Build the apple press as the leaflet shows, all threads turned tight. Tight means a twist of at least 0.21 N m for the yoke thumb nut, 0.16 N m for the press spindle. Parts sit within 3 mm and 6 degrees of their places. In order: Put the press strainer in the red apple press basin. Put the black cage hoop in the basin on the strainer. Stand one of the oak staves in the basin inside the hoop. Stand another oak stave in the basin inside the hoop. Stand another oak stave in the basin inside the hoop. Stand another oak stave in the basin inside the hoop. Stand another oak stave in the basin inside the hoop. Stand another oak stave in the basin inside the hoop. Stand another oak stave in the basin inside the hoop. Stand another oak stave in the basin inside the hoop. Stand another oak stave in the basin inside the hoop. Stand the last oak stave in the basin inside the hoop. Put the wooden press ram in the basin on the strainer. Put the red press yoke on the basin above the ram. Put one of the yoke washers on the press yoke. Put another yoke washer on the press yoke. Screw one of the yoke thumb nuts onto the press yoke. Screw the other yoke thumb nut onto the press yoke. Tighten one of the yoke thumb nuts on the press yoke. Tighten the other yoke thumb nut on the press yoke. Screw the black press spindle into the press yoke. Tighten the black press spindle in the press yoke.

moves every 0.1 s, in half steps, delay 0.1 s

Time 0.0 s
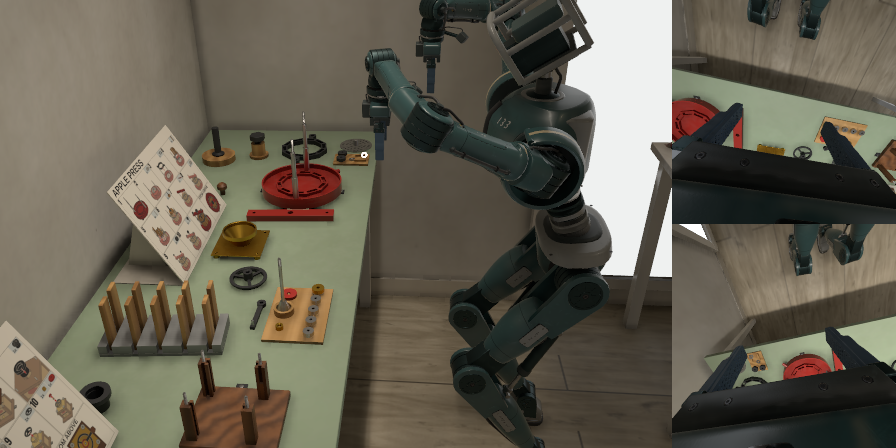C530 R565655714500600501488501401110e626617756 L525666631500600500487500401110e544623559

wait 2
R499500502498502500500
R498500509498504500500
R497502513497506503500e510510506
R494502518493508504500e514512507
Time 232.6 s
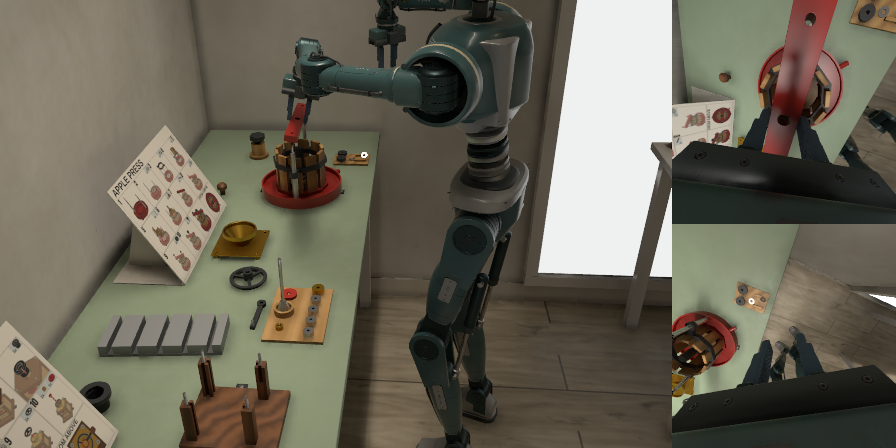C530 R538660775500600500589500545034e613610777 L468680718480598505597520490038e488621640

hold
hold
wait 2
L500500500504500499500
L500506500507502500500
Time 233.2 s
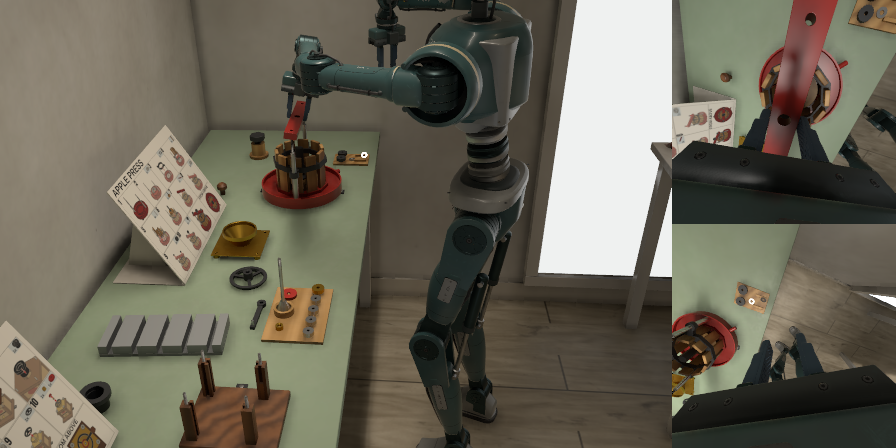C530 R538660775500600500589500545034e613610777 L468678718480598505597520490038e488620640

L500508500
L500508500
L500510500
L500514500
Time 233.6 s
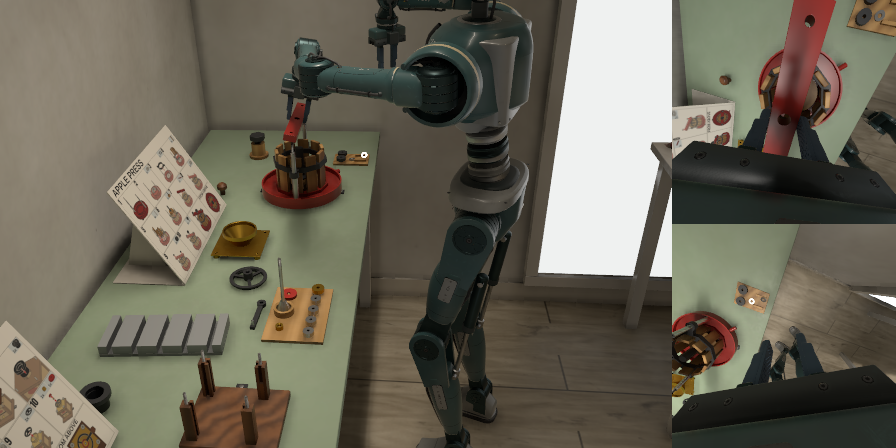C530 R538660775500600500589500545034e613610777 L467679718480598508597520489038e487621639

hold
hold
L500498500
L500486500
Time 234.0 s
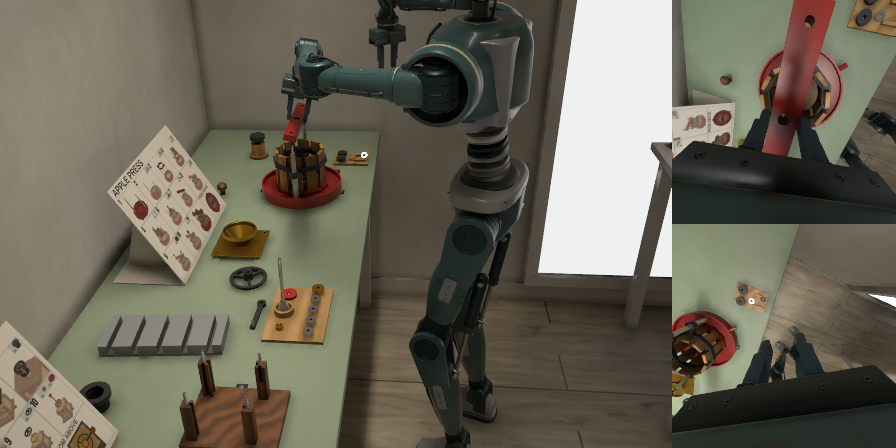C530 R539660775500600500589500546034e613610777 L467679718480598509597521489038e487621639

L498482501
hold
hold
hold
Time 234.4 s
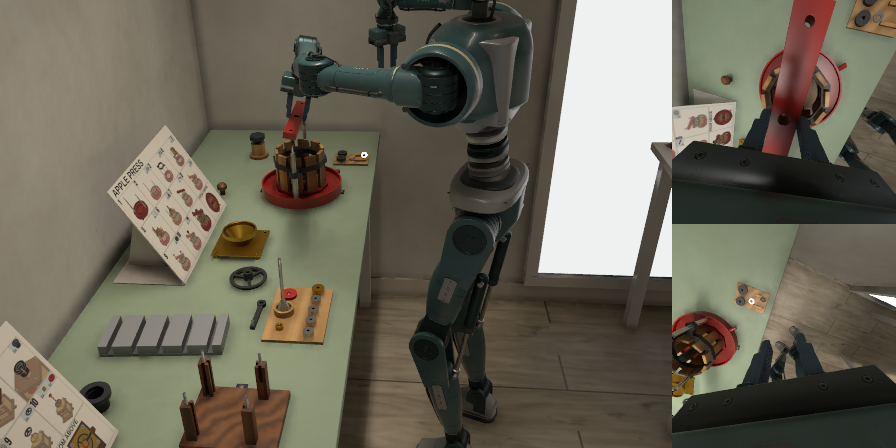C530 R539660775500600500589500545034e613610777 L467678718481598508597520489038e487620639

hold
L504500499504500499500
L504504499507500500500
L502506499
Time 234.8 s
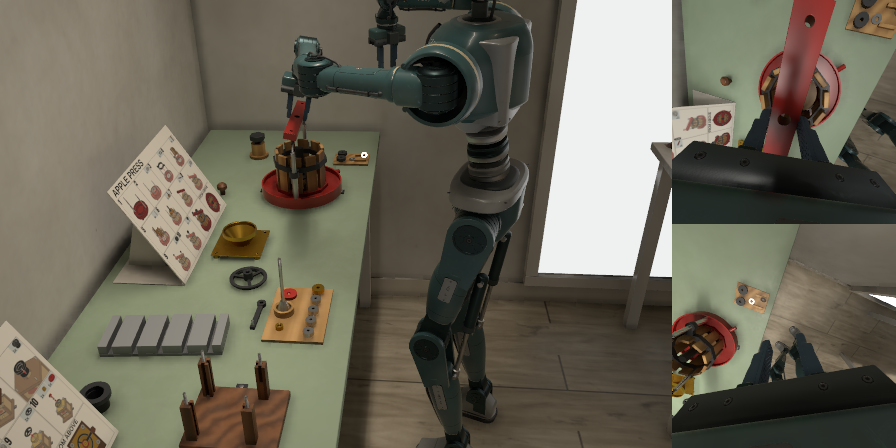C530 R538660775500600500589500545034e613610777 L468678718481598510597520490038e487620638

L500508500
L503508501
L502512499
L500510500
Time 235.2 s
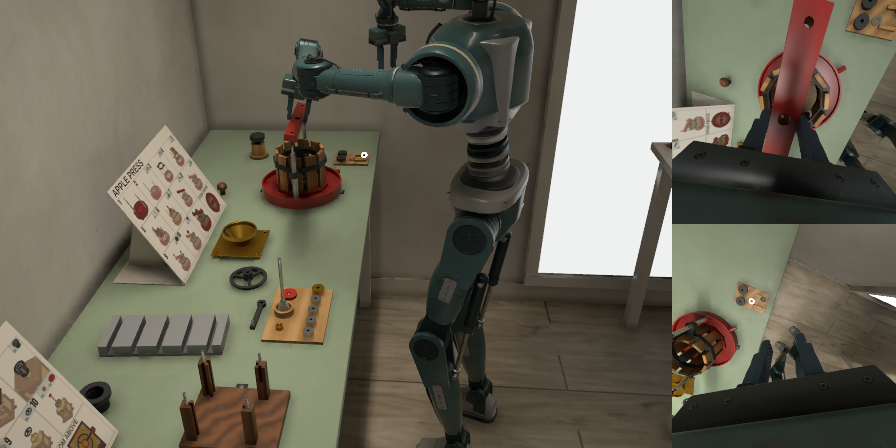C530 R539660775500600500589500545034e613610777 L468679718480597511597521490038e486621637

hold
hold
L500494500
L500482500
L500478500
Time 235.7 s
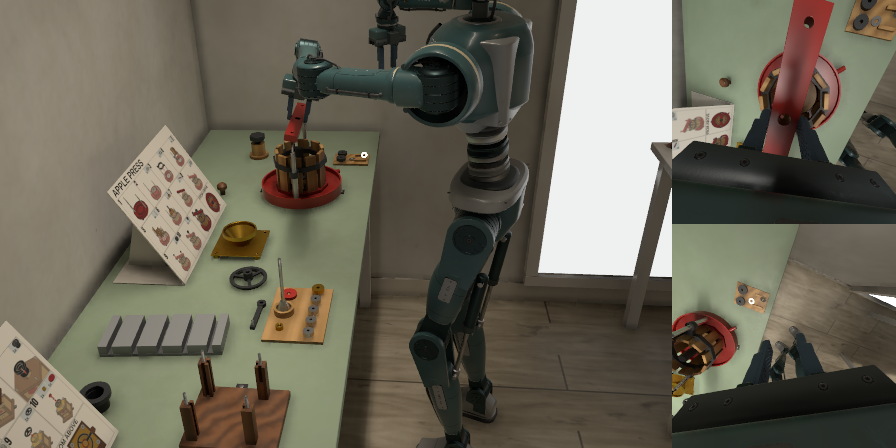C530 R539660775500600500589500545034e613610777 L468679718481597511597520490038e486621637

hold
hold
hold
hold
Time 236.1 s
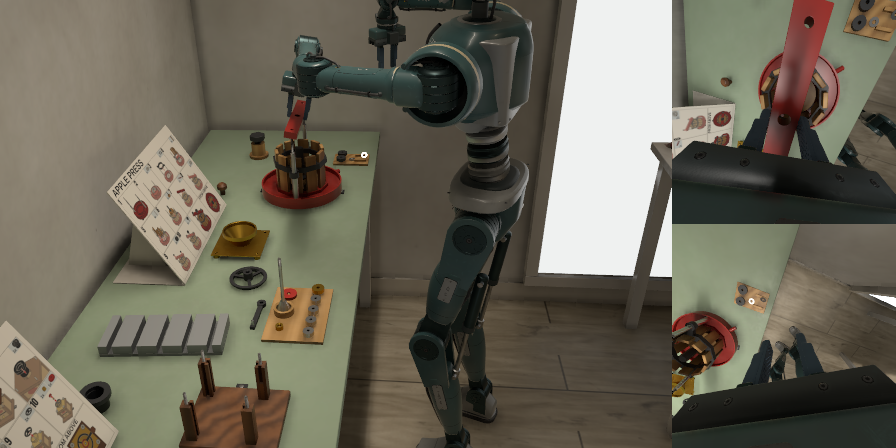C530 R538660775500600500589500545034e613610777 L468677718481597511597520490038e486620637

hold
L500498500
L498502501503502501500
L498506501
L499506498
